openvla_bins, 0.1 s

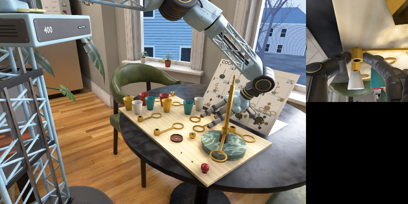R 345 73 994, -36 59 72, -82 16 -54, 18, tips 0 -22 175, 30 112 167, 0 19 177, -30 112 168. Base. Camera 513, -1 -91 -41

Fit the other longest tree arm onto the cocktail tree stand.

128 124 126 128 128 128 5 128 129 127 128 127 129 128 126 127 128 128 128 128 128 128
